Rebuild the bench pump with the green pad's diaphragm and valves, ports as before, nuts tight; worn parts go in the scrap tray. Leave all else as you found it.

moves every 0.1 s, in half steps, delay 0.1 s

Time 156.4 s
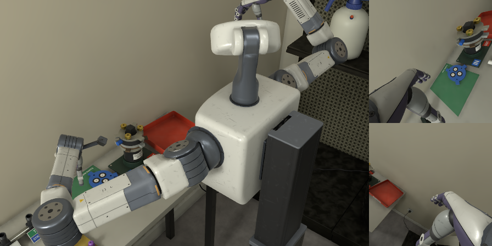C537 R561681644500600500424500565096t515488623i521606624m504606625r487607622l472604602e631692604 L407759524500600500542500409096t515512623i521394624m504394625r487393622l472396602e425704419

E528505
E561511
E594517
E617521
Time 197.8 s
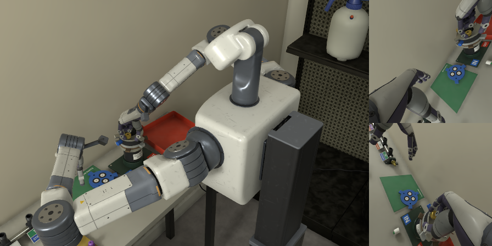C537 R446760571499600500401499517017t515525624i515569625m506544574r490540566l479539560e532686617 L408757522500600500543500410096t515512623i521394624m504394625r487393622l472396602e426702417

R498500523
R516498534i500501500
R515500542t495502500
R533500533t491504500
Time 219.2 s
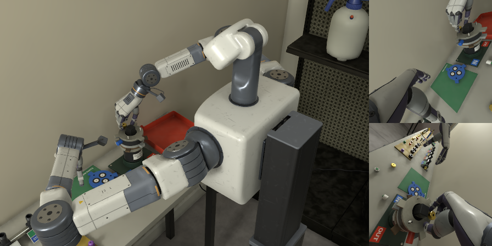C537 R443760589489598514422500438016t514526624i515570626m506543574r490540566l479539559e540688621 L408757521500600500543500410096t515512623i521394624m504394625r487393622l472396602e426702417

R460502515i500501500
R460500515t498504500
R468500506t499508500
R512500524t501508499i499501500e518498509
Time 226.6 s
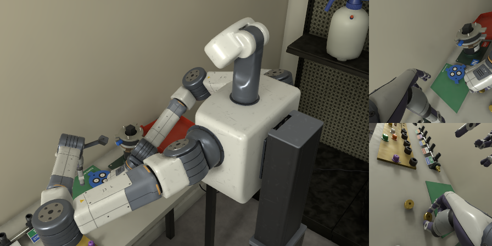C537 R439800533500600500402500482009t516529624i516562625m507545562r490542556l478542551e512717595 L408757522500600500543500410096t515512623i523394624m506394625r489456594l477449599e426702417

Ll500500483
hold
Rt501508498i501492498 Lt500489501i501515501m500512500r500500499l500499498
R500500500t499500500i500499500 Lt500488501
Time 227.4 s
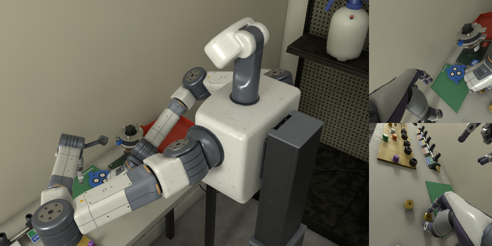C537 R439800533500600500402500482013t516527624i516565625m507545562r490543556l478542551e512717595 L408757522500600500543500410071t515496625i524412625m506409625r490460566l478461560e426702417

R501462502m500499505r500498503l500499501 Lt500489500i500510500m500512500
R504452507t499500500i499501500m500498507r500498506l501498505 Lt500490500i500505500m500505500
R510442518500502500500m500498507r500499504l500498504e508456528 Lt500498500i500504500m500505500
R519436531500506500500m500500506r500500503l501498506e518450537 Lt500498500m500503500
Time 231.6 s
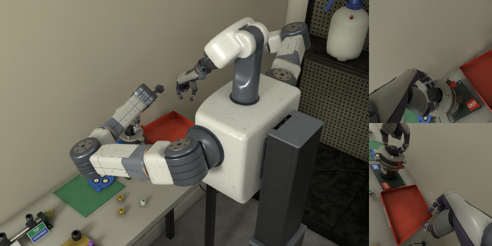C537 R501759634500600500403500525016t515525624i515568625m506543574r490541566l479539559e602685622 L447760585500600500577500436037t515479624i524427626m507427625r490460566l478461560e429717494

hold
Lt500495500i500505500m500505500
hold
Lt500495500i500506500m500505500
Lt500496500i500506500m500505500
Lt500496500i500506500m500505500
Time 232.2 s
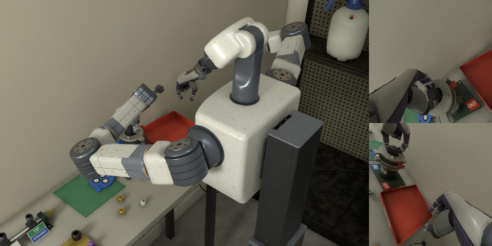C537 R501759634500600500403500525016t515525624i515568625m506543574r490541566l479539559e602685622 L447760585500600500577500436027t515474624i524432626m507432625r490460566l478461560e429717494

Lt500495499i500503499m499502499
Lt501482495i499508497m499507497r500499498l500500498
R500500500 Lt503470489i498514495m499513494r500500497l501500497
Lt503467486i498516494m499515493r500500497
Li497518494m499516493r500500497l501499497
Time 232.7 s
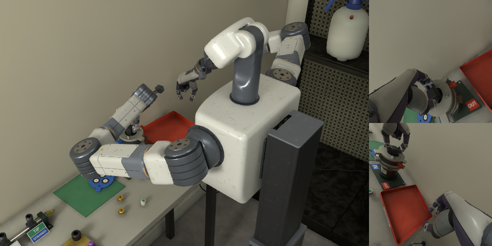C537 R501759634500600500403500525016t515525624i515568625m506543574r490541566l479539559e602685622 L447760585500600500577500436023t515472624i524434625m506434625r490459564l479461558e429717494

Lr500500497
Lr500500497l500500498
Lt504468487r500500497l500500498
L500492500e496488501
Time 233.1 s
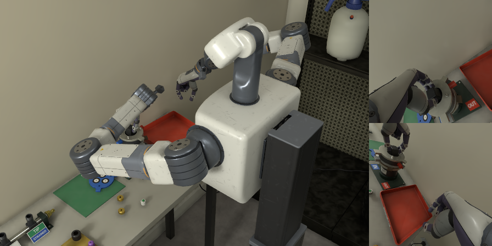C537 R501759635500600500403500525016t515525624i515568625m506543574r490541566l479539559e602685622 L447760585500600500577500436022t515471624i523435625m506434625r490460561l479460555e429717494

L500478500r500499497l500499498
L500462500
L500454500
R502498499 L502452499r500499499l500499498
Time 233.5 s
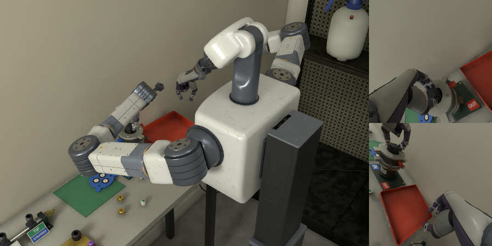C537 R500759635500600500403500525016t515525624i515568625m506543574r490541566l479539559e602685622 L447756585500600500577500436022t515471624i523434625m506434625r490459558l478459553e429715494

L502454499
L503454500
L510452502t503468487r499499499
L532456504
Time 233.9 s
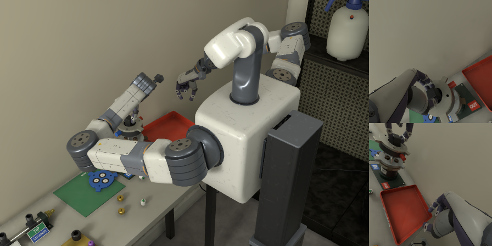C537 R500759635500600500403500525016t515525624i515568625m506543574r490541566l479539559e602685622 L447747585500600500577500436022t515471624i523434625m506434625r490458557l478458551e428711495

L565470505e517486535
L589494506e528498545
L595520506e536516546
L592542506e542530543
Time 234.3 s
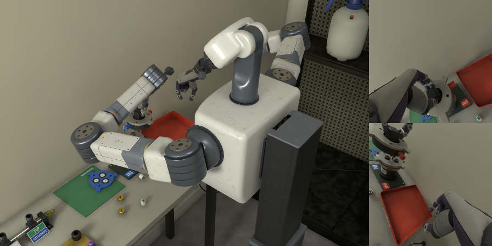C537 R500759634500600500403500525016t515525624i515568625m506543574r490541566l479539559e602685622 L459742586500600500577500436022t515471624i523434625m506434625r490458556l478458551e431709502

L587556507e544534539
L582564507e544536533
L580568505e546534532
L578568505e544526531
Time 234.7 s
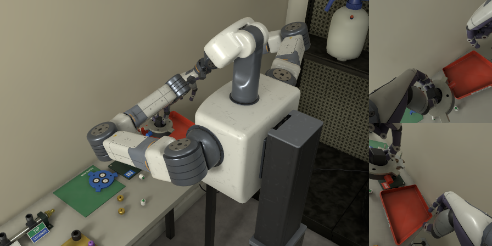C537 R500759635500600500403500525016t515525624i515568625m506543574r490541566l479539559e602685622 L478754588500600500577500436022t515471624i523435625m506434625r490458556l478458551e441716511

L576570503e546528529
L576570503e552534527
L572570505e557542520
L565566505e562558508
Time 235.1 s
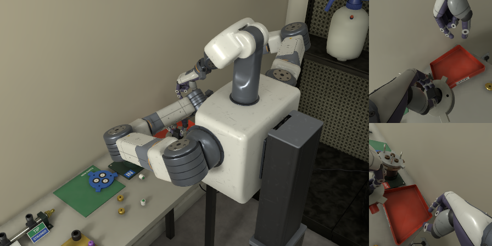C537 R501759635500600500403500525016t515525624i515568625m506543574r490541566l479539559e603685622 L494770589500600500577500436022t515471624i523435625m506434625r490458556l478458551e451723517

L552562503e560570494
L537556500e551566483
L521548500e535548483
L510538499e521530488
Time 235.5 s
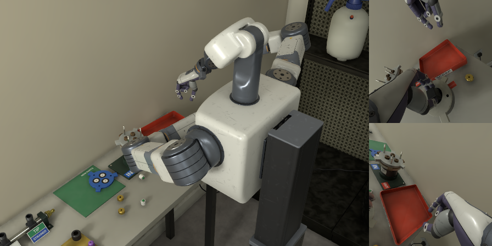C537 R501759635500600500403500525016t515525624i515568625m506543574r490541566l479539559e602685622 L506784590500600500577500437022t515471624i523435625m506434625r490458556l478458551e464736517

L504528499e512520490
L500518500e508514491
L500506500
hold
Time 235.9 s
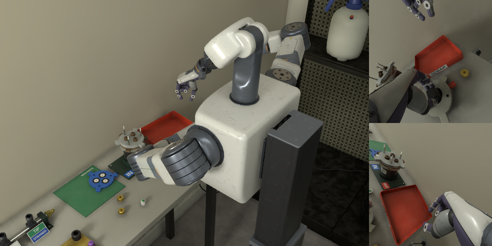C537 R501759635500600500403500525016t515525624i515568625m506543574r490541566l479539559e602685622 L507791590500600500577500436022t515471624i523435625m506434625r490458556l478458551e468742514

hold
Rt500499500i500502500m500500501
Rt500491502i500511502m500501510r500498505l500499501
Rt500478502i502524502m499514535r499499524l501497513
Rt500469499i502528499m498537546r497524549l499509538
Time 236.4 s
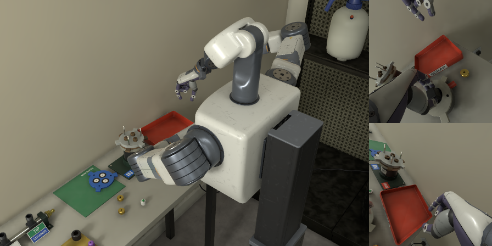C537 R501759635500600500403500525025t515520626i515576627m506543581r490539569l479539560e602685622 L507791590500600500577500436022t515471624i523435625m506434625r490458556l478458551e468742514

Rt500472496i505525496m498557537r497556549l493542547
Rt500483497m499544516r499558529l491562529
Rm500526502r500542507l494551505
Ri501502500m500512500r500520498l499527493
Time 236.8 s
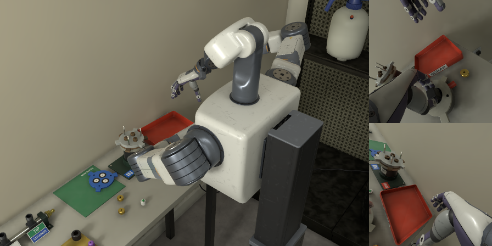C537 R501759635500600500403500525096t515489623i520605624m504598626r487593623l472587610e602685622 L507791590500600500577500436022t515471624i523435625m506434625r490458556l478458551e468742514

Rm500507500l501511495
Rr500504499 L500500500t501483495i499509497m500508497
L500498500t501500500i500501500m500501500
Lt500502500i500498500m500498500
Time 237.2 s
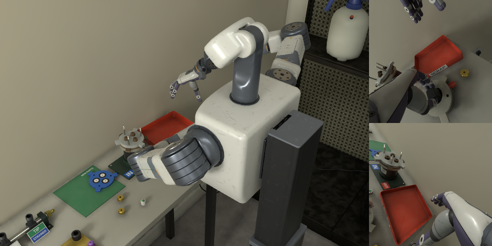C537 R501759634500600500403500525096t515488623i521606624m504606626r487607622l472604602e602685622 L507791590500600500577500436023t515472624i523434625m506434625r490458556l478458551e468742514

L502496499t500504500i500496500m500496500
R491498492 L502488499t500507500i500493500m500493500r500501502l500501501
R475496477 L500476500t500506500i500494500m500493500r501503503l501503503
R455494459500498500500e456488513 L496466498t500503500i501497500m500497500r500502506l500501504
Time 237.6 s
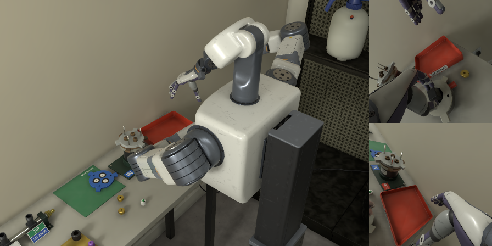C537 R499758633500600500403500525096t515488623i521606624m504607626r488607622l472604602e602685622 L507789590500600500577500436035t515478624i523428626m506428625r490458557l478459551e468741514

R437494444500496500500e436486517 L489456493500502500500m501500500r500501504l500501503
R425492433501496502500e426490518 L472454482500504500500r500500503l501501505
R424492428501496502500e421494515 L447460466499506498500r500500502
R424490428e418494512 L429468453500508500500r500500502l501500504
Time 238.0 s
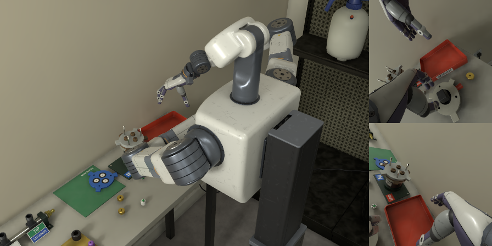C537 R486757621499600500403499523096t515488623i521606624m504607626r488607622l472604602e590683625 L503780587500600500576500435038t515480624i524427626m506427625r490460562l479461557e463739514

R424490428500496500500e411494507 L417476442500510500500r500500502l500500502
R424490428e410494503 L410478440500512500500r500500502
R424492428501496502500e408498497 L407480437499512498500r500500502
R422490430500496503500e406498491 L407480437497512500500
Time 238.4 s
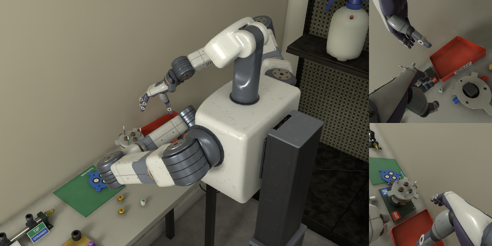C537 R469755605499600500402499520096t515488623i521606624m504607626r488607622l472604602e571681627 L485775575500600500570500429038t515480624i524427626m507427625r490460565l479461559e446736501

R423490431 L409480439500512500500
R427494433500496500500 L409482439500512500500
R433506436 L407482437500510500500e440460396
R447520450501498502500 L407480437500510500500
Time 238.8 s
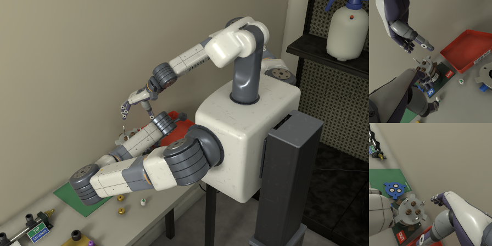C537 R453754591499600500402499518096t515488623i521606624m504607626r488607622l472604602e551681624 L465771561500600500564500423038t515480624i524427626m507427625r490460566l479461560e430730479

R470538471e460522487 L409480439500512500500
R487542488e478522493 L410480440500512500500
R496536498e489518496 L411480439500512500500
R500526500e497516500 L409480439500512500500
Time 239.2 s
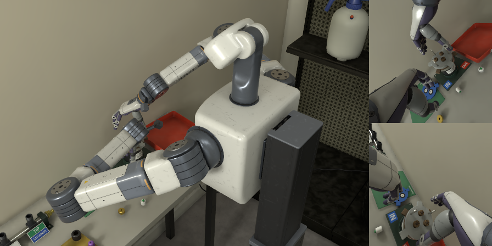C537 R447761585498600501401498517096t515488623i521606624m504607626r488607622l472605602e540686621 L445766548500600500557500418038t515480624i524427626m507427625r490460566l479461560e421721455

L407482437500512500500
L409482439500510500500
L409480439500510500500
L414482442500510500500
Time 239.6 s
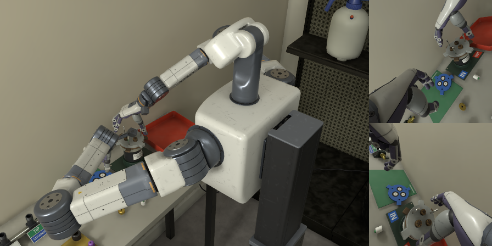C537 R447763585498600501401498517096t515488623i521606624m504607626r488607622l472605602e540688621 L425762534500600500550500413038t515480624i524427626m507427625r490460566l479461560e421710433

L422482448500510500500
L439486460498508501500
L458492472498506501500
L476496484
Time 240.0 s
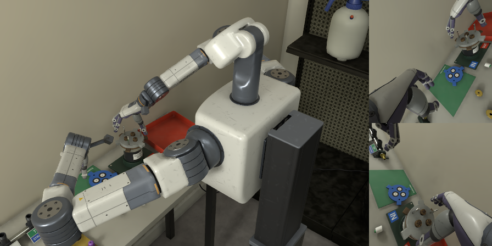C537 R447763585498600501401498517096t515488623i521606624m504607626r488607622l472605602e540688621 L410759524500600500544500410038t515480624i524427626m507427625r490460566l479461560e424703420

L489498493
hold
hold
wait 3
R500514500
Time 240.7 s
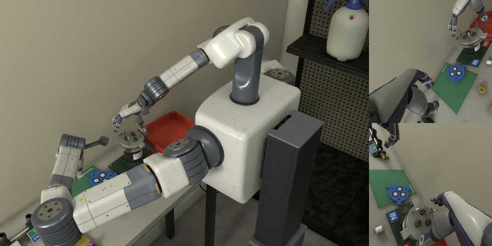C537 R447763585498600501401498517096t515488623i521606624m504607626r488607622l472605602e540688621 L408758523500600500543500410038t515480624i524427626m507427625r490460566l479461560e425702418

R500526500
R500532500
R500532500
R500528500
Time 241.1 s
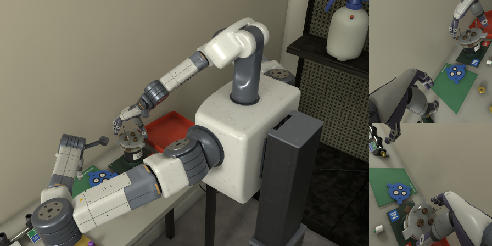C537 R447768585498600501401498517096t515488623i521606624m504607626r488607622l472605602e539691620 L408758523500600500543500410038t515480624i524427626m507427625r490460566l479461560e425702418

R500522500
hold
hold
R500500500
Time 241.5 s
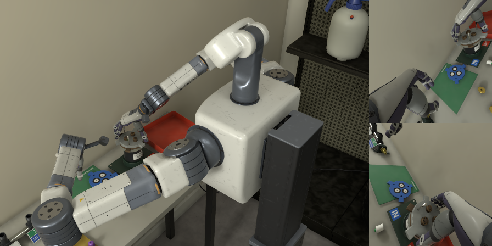C537 R447772585498600501401498517096t515488623i521606624m504607626r488607622l472605602e539694620 L408758523500600500543500410038t515480624i524427626m507427625r490460566l479461560e425702418

hold
Rt500509501i500495501m500494500r500494500l500496503
Ri500490501m500489500r500489500l500492504
Rt500508501i500493501r500495500
Rt500503501i500498501m500501500r500495500l500496502
Rt500514502i500495501m501500500r500497500
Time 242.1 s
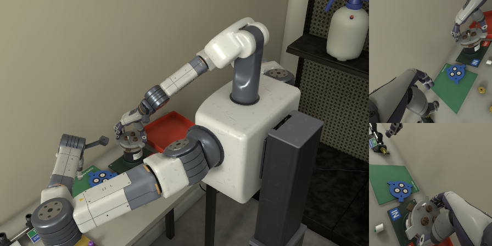C537 R447772585498600501401498517092t515492623i521600625m504600625r488598622l472598606e539694620 L408758523500600500543500410038t515480624i524427626m507427625r490460566l479461560e425702418

Rt500524502i500489502m500497500
Rt501530501i500485502m500493500
Rm500492501
Ri499484503
Rr500496500
Rt500527501
R498498501
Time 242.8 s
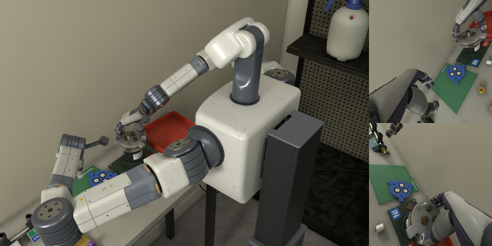C537 R447772585498600501401498517091t516495624i521601625m504601626r487595622l472597606e539694620 L408758523500600500543500410038t515480624i524427626m507427625r490460566l479461560e425702418

R500486500
R500472500
R500464500e503470503
R500462500 Le498494501
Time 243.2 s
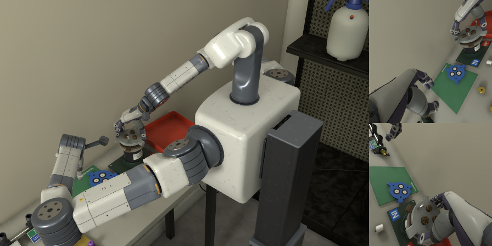C537 R447769585498600501401498517091t516495624i521601625m504601626r487595621l472597606e539693620 L408758523500600500543500410038t515480624i524427626m507427625r490460566l479461560e425702418

R500464500
R500464500
R500464500
R502462499
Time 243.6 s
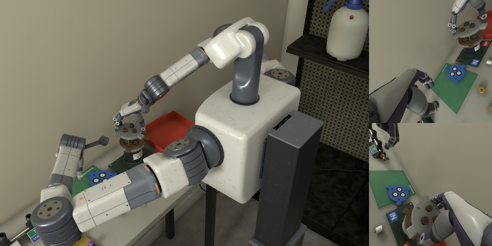C537 R447761585498600501401498517091t516495624i521601625m504601626r487595621l472597606e540687621 L408758523500600500543500410038t515480624i524427626m507427625r490460566l479461560e425701418

R505460496
R513460491
R536468472
R561484451e526490509
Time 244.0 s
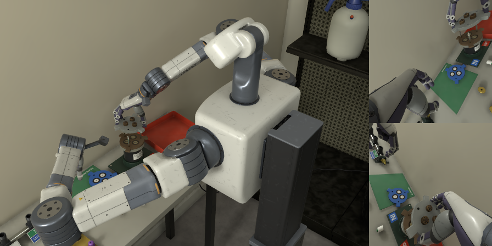C537 R449752583498600501402498517091t516495624i521601625m504601626r487595621l472597606e542682621 L408758523500600500543500410038t515480624i524427626m507427625r490460566l479461560e425701418

R575510439e523506509
R576536441e518522509
R567562446t499527501r501498500
R555580453
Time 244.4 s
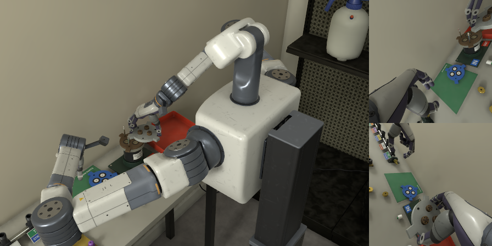C537 R464756571497600501402497517091t516495624i521601625m504601626r487595621l472597606e547684623 L408758523500600500543500410038t515480624i524427626m507427625r490460566l479461560e425701418

R549590459
R546592464e499568496
R546592464
R541590465
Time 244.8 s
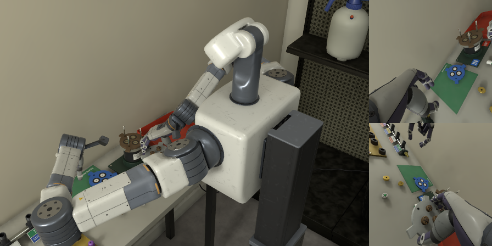C537 R475776563498600501402498517091t515496624i521601625m504601626r487595621l472597606e546698623 L408758523500600500543500410038t515480624i524427626m507427625r490460566l479461560e425701418

R534584472
R527574480e504554486
R518562487e502538490
R509550492e502532490
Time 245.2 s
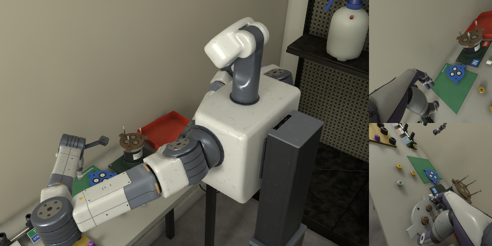C537 R482793557498600501401498517091t515496624i521601625m504601626r488595621l472597606e547713620 L408758523500600500543500410038t515480624i524427626m507427625r490460566l479461560e425701418

R503538497e502524493
R502528499e500516494
R500516500
hold
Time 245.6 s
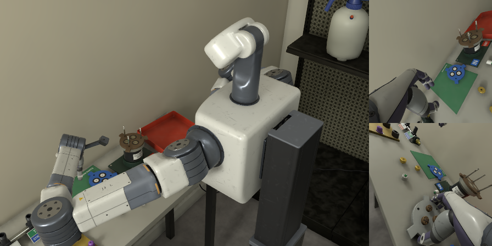C537 R483801556498600501401498517091t515496624i521601625m504601626r488595621l472597606e547718618 L408758523500600500543500410038t515480624i524427626m507427625r490460566l479461560e425701418

hold
Rt501520502i499488502m500494500
R498498501t500507501i500496501m500498500r500499500
Rt500499500i500501500m500501500r500501500l500501500
R500494500t500497500i500503499m500504500r500504500l500503499
R500482500t500496500i500504499r500506500l500505498
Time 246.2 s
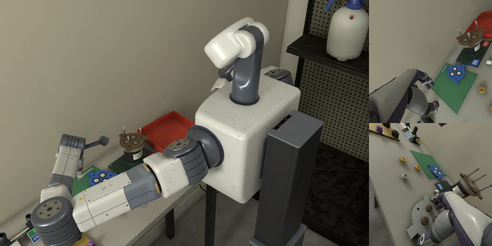C537 R483801556498600501401498517093t515494624i521602625m504602626r487596621l472597606e547719617 L408758523500600500543500410038t515480624i524427626m507427625r490460566l479461560e425701418

R500470500t500494499i500504499m500503500r500509500l500510494
R502462499i500502500r500508500l500507496
R502460499t501498499l500504497
R503468497l500501500e498480507
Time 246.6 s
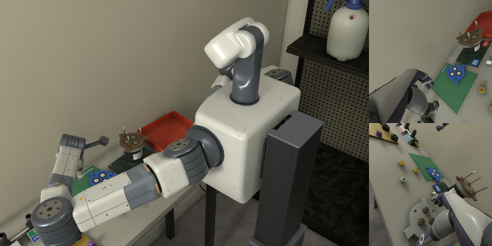C537 R483795556498600501402498517096t515488623i521607624m504605626r487605621l472604602e548716619 L408758523500600500543500410038t515480624i524427626m507427625r490460566l479461560e425701418

R505482496e498488504
R503492497l500499501e500494503
R502498499l500499501e498496501
hold
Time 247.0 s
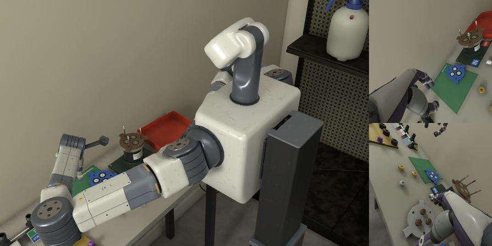C537 R483790556498600501401498517096t515487623i521606624m504606626r487607621l472605602e547713620 L408758523500600500543500410038t515480624i524427626m507427625r490460566l479461560e425701418

hold
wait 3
Ri499500500m500490500r500496501
Ri497500500m500467492r500474500l501488505
Ri495499500m501447471r501441480l504457504
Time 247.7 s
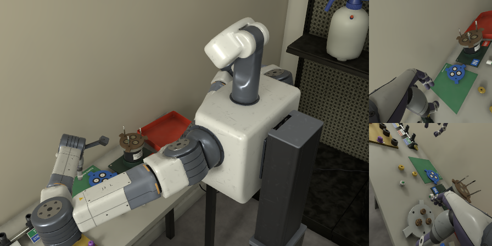C537 R483790556498600501401498517096t515487623i521606624m504599626r487604622l472604603e547713620 L408758523500600500543500410038t515480624i524427626m507427625r490460566l479461560e425701418

Ri495499500m502452457r503440453l507438481
Rm501474462r503465448l506451455
Rm500492479r502492466l503479458
Rm501498493
